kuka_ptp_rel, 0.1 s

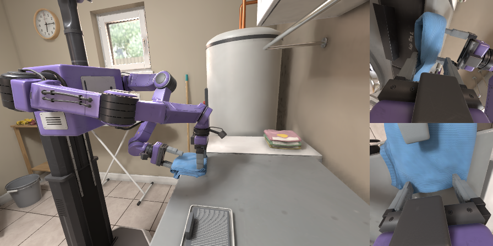R joints 79 2 82 61 -65 -94 -92, 534 38 873, -4 0 -100, 1 100 0, 94. L joints 94 -11 31 115 -117 -125 -69, 428 38 870, 95 -1 -30, 30 0 95, 62. Torso joints 803. Base. Camera 624 -628 1222, -22 94 -25, 98 21 -6

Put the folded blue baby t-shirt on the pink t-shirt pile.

R: PTP_REL {A1 -0.03, A2 0.00, A3 0.00, A4 -0.04, A5 -0.02, A6 0.03, A7 -0.05}
R: GRIP(93.8)
L: PTP_REL {A1 0.02, A2 0.11, A3 -0.26, A4 -0.44, A5 -0.72, A6 0.37, A7 -0.03}
L: GRIP(51.2)
